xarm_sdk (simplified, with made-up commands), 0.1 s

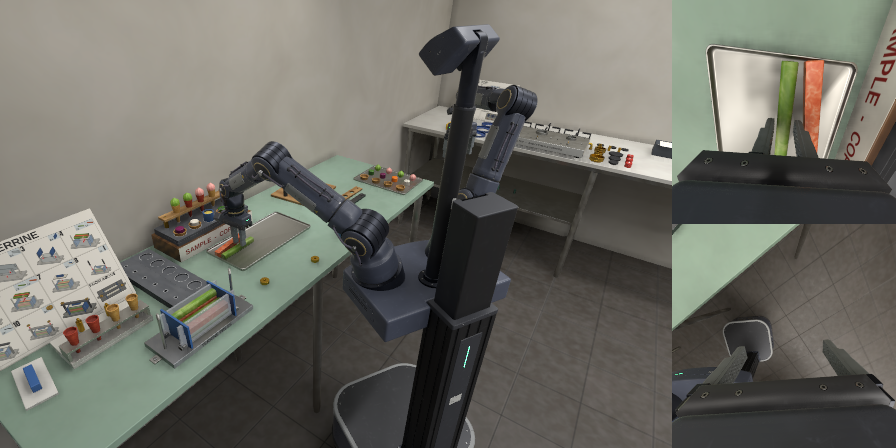R 386 -406 315, 0 0 -100, 0 -100 0, 110. L 526 462 38, -3 -2 -100, 86 51 -3, 27. Base. Camera -797 742 888, 77 -40 -50, -44 -90 3
right.set_servo_cartesian([386.2, -405.9, 315.1, -180.0, 0.1, 0.0])
right.set_gripper_position(850)
left.set_servo_cartesian([525.7, 461.6, 38.2, -178.0, 0.1, 120.5])
left.set_gripper_position(209)
base.move(0.0, 0.0, 0.0)

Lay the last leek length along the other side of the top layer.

right.set_servo_cartesian([386.4, -405.9, 315.1, -180.0, 0.1, 0.0])
left.set_servo_cartesian([525.7, 461.5, 33.4, -180.0, 0.3, 120.5])
